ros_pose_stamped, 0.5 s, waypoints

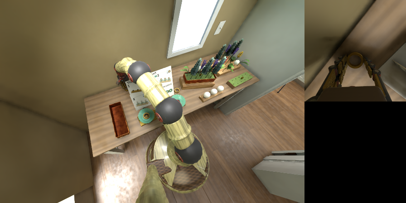R 721 307 26, 1 0 -100, -57 -82 -1, 55. Base. Camera 44 182 900, 46 -10 -88, -21 -98 0
pose: {position: {x: 0.7211, y: 0.3070, z: 0.0265}, orientation: {x: -0.954, y: 0.300, z: -0.004, w: 0.003}}
gripper: {position: 0.0546}
base: {forward: 0.0000, left: 0.0000, turn_left: 0.000}

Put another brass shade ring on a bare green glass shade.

pose: {position: {x: 0.7001, y: 0.2889, z: 0.2242}, orientation: {x: -0.959, y: 0.284, z: -0.006, w: 0.004}}
gripper: {position: 0.0477}
